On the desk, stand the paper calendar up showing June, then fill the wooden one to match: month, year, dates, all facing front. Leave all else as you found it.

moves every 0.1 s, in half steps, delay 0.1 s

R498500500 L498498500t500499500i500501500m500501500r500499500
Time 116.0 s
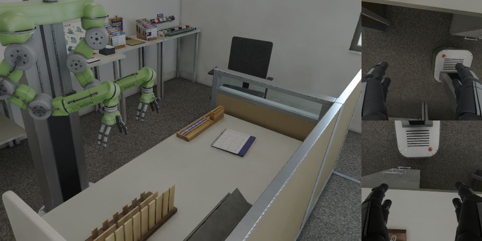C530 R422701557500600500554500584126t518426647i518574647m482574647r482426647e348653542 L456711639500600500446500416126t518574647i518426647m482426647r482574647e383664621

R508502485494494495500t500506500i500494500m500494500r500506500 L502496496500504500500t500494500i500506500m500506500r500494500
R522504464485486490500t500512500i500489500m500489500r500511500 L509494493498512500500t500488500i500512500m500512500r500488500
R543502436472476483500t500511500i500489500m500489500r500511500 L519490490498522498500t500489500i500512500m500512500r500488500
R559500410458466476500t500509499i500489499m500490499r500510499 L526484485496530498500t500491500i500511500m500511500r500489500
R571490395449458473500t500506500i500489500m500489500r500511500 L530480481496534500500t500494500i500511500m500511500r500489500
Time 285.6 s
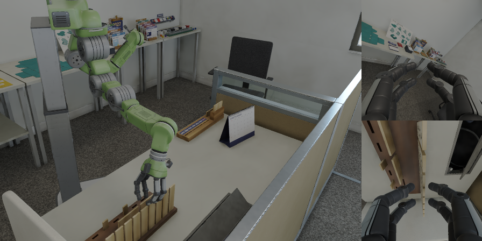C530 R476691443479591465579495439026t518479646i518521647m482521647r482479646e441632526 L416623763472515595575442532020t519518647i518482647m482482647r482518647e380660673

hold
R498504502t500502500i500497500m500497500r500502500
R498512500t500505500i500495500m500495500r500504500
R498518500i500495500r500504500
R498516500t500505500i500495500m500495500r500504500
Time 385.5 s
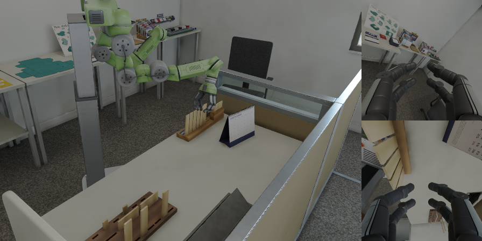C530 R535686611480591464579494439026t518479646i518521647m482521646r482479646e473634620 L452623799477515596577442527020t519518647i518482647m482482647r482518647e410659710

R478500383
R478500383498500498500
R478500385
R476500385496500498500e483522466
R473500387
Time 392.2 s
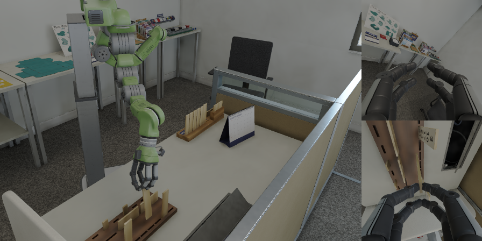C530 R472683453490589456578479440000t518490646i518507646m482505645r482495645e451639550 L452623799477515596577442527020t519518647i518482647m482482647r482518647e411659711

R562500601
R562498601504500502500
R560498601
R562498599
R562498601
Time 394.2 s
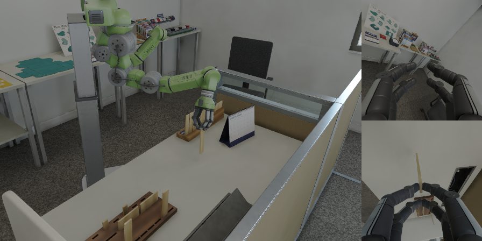C530 R530682560485590459579486440000t518490646i518507646m482505645r482495645e465643601 L452623799477515596577442527020t519518647i518482647m482482647r482518647e411659710

R533496612502500500500
R531496612
R527498611504500502500
R525498613e530476539
R525496613
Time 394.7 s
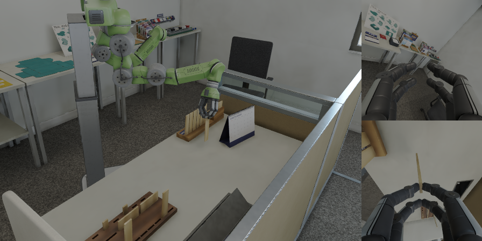C530 R538681589484590460579487440000t518490646i518507646m482505645r482495645e471636610 L452623799477515596577442527020t519518647i518482647m482482647r482518647e410659710

R523496613
R522496615502500500500
R520498615e539476548
R523498613504500500500e543488553 Le504502502
R523496611e545488555 Le502498502
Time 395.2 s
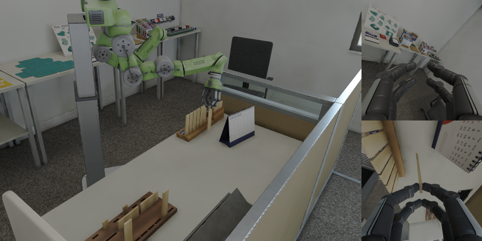C530 R544681619484590460579488440000t518490646i518507646m482505645r482495645e479629622 L452623799477515596577442527020t519518647i518482647m482482647r482518647e411659710

R523494613502500500500
R521498613502500502500
R515502610
R508510603
R486526577
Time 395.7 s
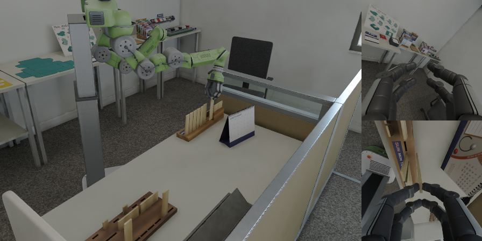C530 R550681648482590461579490439000t518490646i518507646m482505645r482495645e490621638 L452623799477515596577442527020t519518647i518482647m482482647r482518647e410659710

R467538547504500498500
R468532521t500518490i501476487
R481516508
R492506501
hold
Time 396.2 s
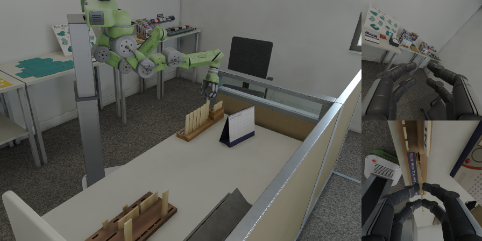C530 R545688658482591462579490439000t518491646i518507646m482505645r482495645e489623644 L452623799477515596577442527020t519518647i518482647m482482647r482518647e410659710

hold
hold
hold
hold
R496498496
R497498494
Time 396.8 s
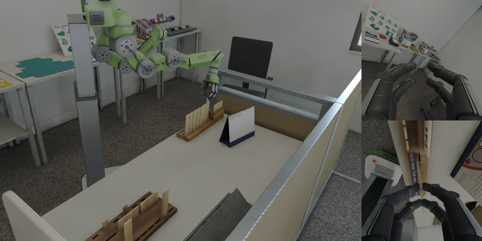C530 R545688658482591463579490439000t518491646i518507646m482505645r482495645e489623644 L452623799477515596577442527020t519518647i518482647m482482647r482518647e410659710

hold
hold
R500500496498498502500
R504502496
hold
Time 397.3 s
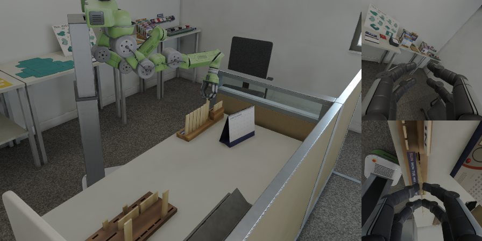C530 R545688658482591462579490440000t518491646i518507646m482505645r482495645e489623644 L452623799477515596577442527020t519518647i518482647m482482647r482518647e411659710

R500500498e502508500
Ri501476487
hold
R498496496
R501500494i501476487
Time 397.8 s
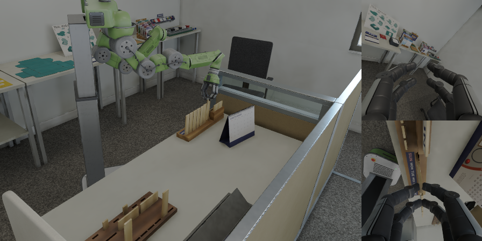C530 R545688658482591462579490440000t518491646i518507646m482505645r482495645e489624644 L452623799477515596577442527020t519518647i518482647m482482647r482518647e411659711

R505500490500502500500i501476487
R505502492i501476487
R502502496i501476487
R498504498i501476487
R496506498i501476487
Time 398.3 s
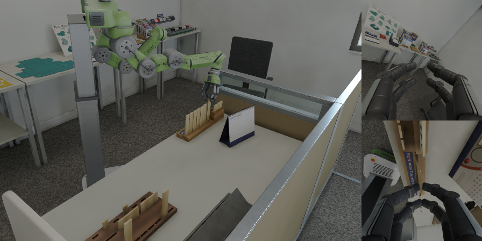C530 R547689656481590462579491439000t518491646i518507646m482505645r482495645e491624644 L452623799477515596577442527020t519518647i518482647m482482647r482518647e411659711

R496508498i501476487
R498508500i501476487
R498510500i501476488
R496514498i501476488
R496518496t500517491i501476487
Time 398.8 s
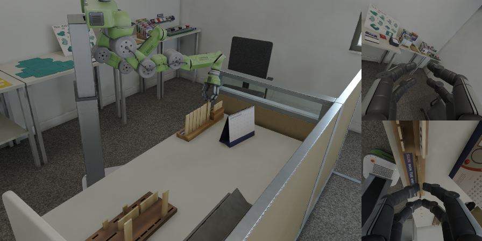C530 R547690657482591462579490439000t518491645i518507646m482505645r482495645e491625644 L452623799477515596577442527020t519518647i518482647m482482647r482518647e411659711

R498498498500500500500i501475487
R496496496i501475486
Rt501515492i501474485
hold
hold
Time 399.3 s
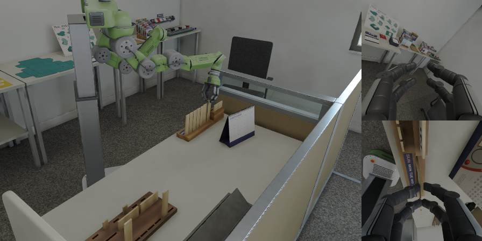C530 R547691656482591462579490439000t518492645i518508647m482505645r482495645e490625643 L452623799477515596577442527020t519518647i518482647m482482647r482518647e411659711

hold
R494492497t500515493i501473485
R496490498
R494492501
R489496505
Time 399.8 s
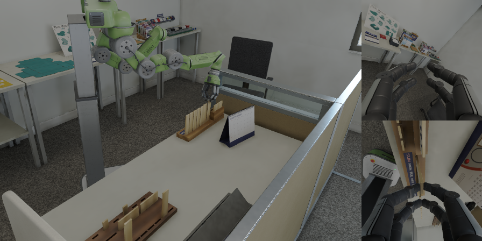C530 R547690656482591462579490439000t518492645i518508647m482505645r482495645e490625643 L452623799477515596577442527020t519518647i518482647m482482647r482518647e411659711

R489496505
hold
hold
hold
hold
hold
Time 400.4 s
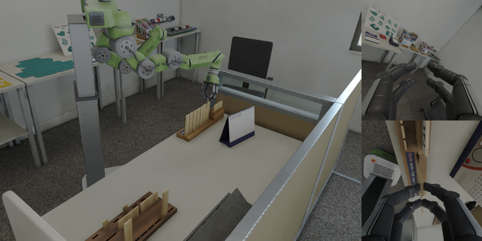C530 R545689657482591462579490439000t518492645i518508647m482505645r482495645e489624644 L452623799477515596577442527020t519518647i518482647m482482647r482518647e411659711

R498500496502500500500i501473484
R501502492502498498500i501473484
R503504490504496496500
R501504492
R498504496
R498504498
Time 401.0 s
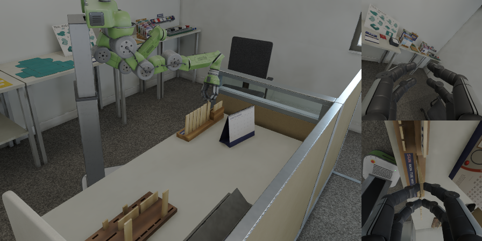C530 R546690656484592464580490440000t518492645i518508647m482505645r482495645e488626642 L452623799477515596577442527020t519518647i518482647m482482647r482518647e411659711

R498506500
R498506500
R498506498
R498506498
R496508498
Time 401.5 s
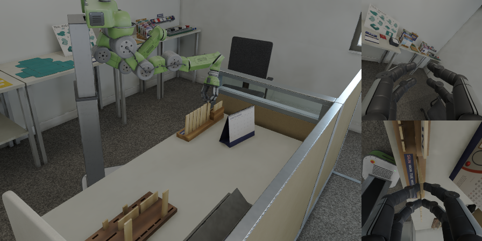C530 R546692656484592464580490440000t518492645i518508647m482505645r482495645e488627642 L452623799477515596577442527020t519518647i518482647m482482647r482518647e411659711

R496508498
R498508498
R498508498t500514493i501473484
R498506500i501472484
Ri501472484
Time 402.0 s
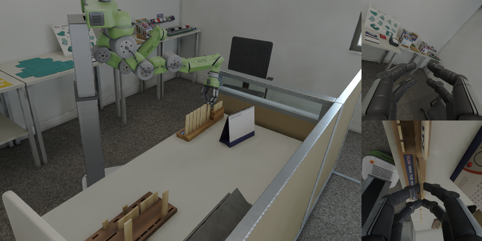C530 R546694656484592463580490441000t518492645i518508647m482505645r482495645e488629642 L452623799477515596577442527020t519518647i518482647m482482647r482518647e411659711

Ri501473484
hold
Ri501473484
hold
hold
R498500498i501472483
Ri501472483
hold
R498500500
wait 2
Rt500512495i501476487m500481490r500519490
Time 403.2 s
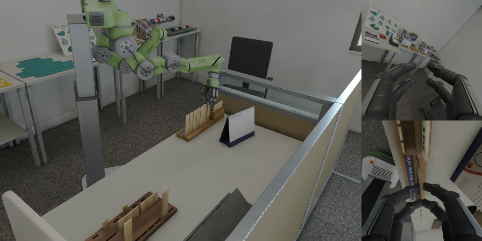C530 R546695656484592463580490440000t518492645i518508647m482505645r482495645e489629643 L452623799477515596577442527020t519518647i518482647m482482647r482518647e411659711

Rt500505498i500489495m500492496r500508496
Rt500499500i500501500m500501500r500499500
hold
Rt500499500i500501500m500501500r500498500
Rt500498499i500501499m500501499r500497500
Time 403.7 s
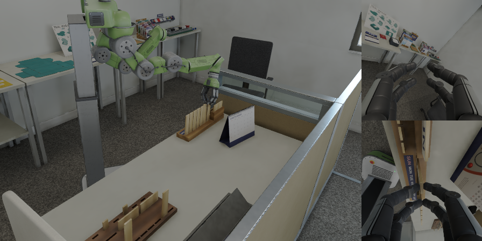C530 R546695656484592463580490441004t518490646i518510648m482508646r482494645e489629643 L452623799477515596577442527020t519518647i518482647m482482647r482518647e411659711

Rt500495500i500504500m500504500r500494501
Rt500488500i500513499m500512500r500484501
Rt501484501i500517499m500517501r500475502
Rt501482501i500518500m500520501r500467502
Rt500489501i500512500r500474501
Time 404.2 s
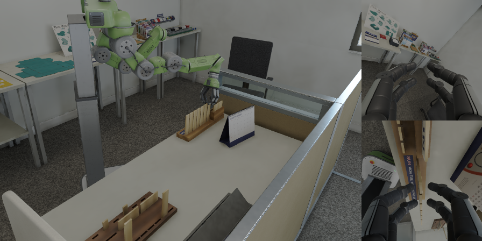C530 R546695656484592464580490440031t518476646i518523646m482521646r482478645e489629642 L452623799477515596577442527020t519518647i518482647m482482647r482518647e411659711

Rt500495500r500493500
Rr500503500
R498496498r500506501
R498494498r500504501
R498488498
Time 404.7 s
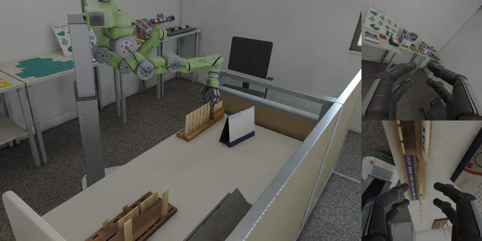C530 R546695656484592464580490441048t518468646i518532647m482532647r482466646e489629642 L452623799477515596577442527020t519518647i518482647m482482647r482518647e411659711

R496480498
R496468498
R496460500500500498500
R479450506493500491500
R456442516486500484500
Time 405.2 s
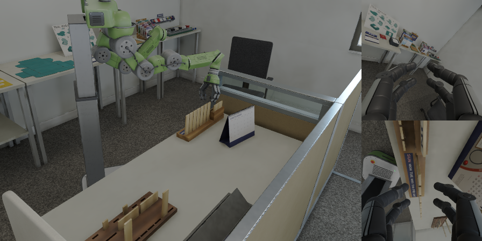C530 R546688657485592463580489440048t518468646i518532647m482532647r482468647e488625642 L452623799477515596577442527020t519518647i518482647m482482647r482518647e411659711

R439450522480500476500
R433466521479500472500
R436480518477500473500
R444484516478500476500
R461488512484500482500
